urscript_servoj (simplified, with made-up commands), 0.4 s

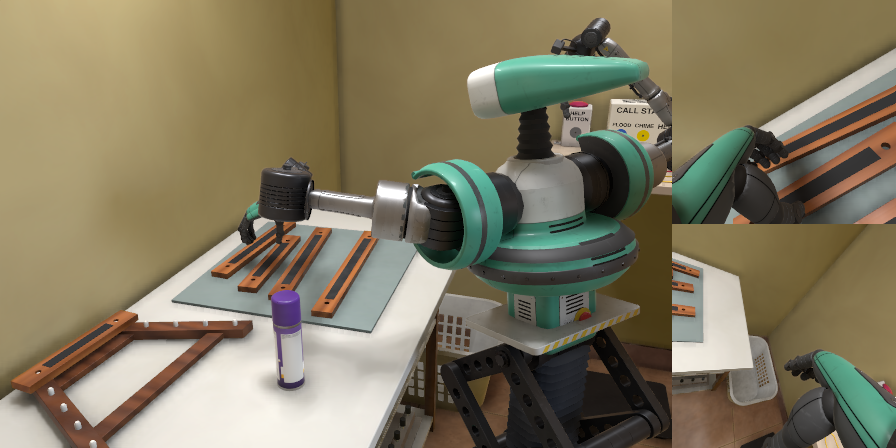R joints 125 89 -64 117 -83 104 -151, 367 -371 380, 0 0 -100, 100 0 0, 96, tips 15 -12 123, 21 106 124, 4 106 125, -13 107 122, -28 104 102. L joints 110 52 -109 88 59 -70 91, 641 326 89, 8 -6 -99, -71 -70 -2, 58, tips 15 -11 124, 21 -83 125, 4 -84 126, -12 -84 121, -28 -86 109. Torso joints 217. Base. Camera -752 877 698, 82 -45 -36, -49 -87 -3
right: servoj([2.1886, 1.5522, -1.1140, 2.0403, -1.4494, 1.8132, -2.6382])
right: rq_move(0)
right: set_thumb([0.015, -0.012, 0.123])
right: set_index([0.021, 0.106, 0.124])
right: set_middle([0.004, 0.106, 0.125])
right: set_ring([-0.013, 0.107, 0.122])
right: set_little([-0.028, 0.104, 0.102])
left: servoj([1.9174, 0.9054, -1.9095, 1.5345, 1.0217, -1.2232, 1.5914])
left: rq_move(102)
left: set_thumb([0.015, -0.011, 0.124])
left: set_index([0.021, -0.083, 0.125])
left: set_middle([0.004, -0.084, 0.126])
left: set_ring([-0.012, -0.084, 0.121])
left: set_little([-0.028, -0.086, 0.109])
set_torso([0.217])
set_base([0.000, 0.000, 0.0000])

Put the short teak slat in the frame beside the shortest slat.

left: servoj([1.8672, 0.8337, -1.9054, 1.4906, 0.9902, -1.2135, 1.6482])
left: rq_move(104)
left: set_middle([0.004, -0.083, 0.126])
left: set_little([-0.028, -0.085, 0.109])
set_base([0.000, 0.000, 0.0001])
